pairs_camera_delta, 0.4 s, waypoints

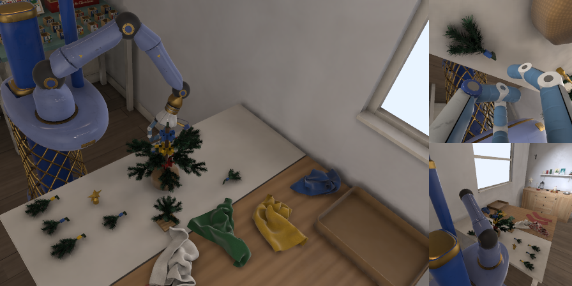R -250 -10 1605, -46 82 34, -42 14 -90, 22, tips 0 19 123, 17 9 146, -16 9 146. Base. Camera 1211, 13 -72 -68

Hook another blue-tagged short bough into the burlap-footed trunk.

position x=-8 y=+14 z=+20 rotation rx=-6.3 ry=+8.6 rz=+3.4 grip=-1 thumb thumb_x=+0 thumb_y=+0 thumb_z=-1 index index_x=+0 index_y=+0 index_z=+0 middle middle_x=+0 middle_y=+0 middle_z=+0 | base forward=+0 left=+0 turn_left=+0.0
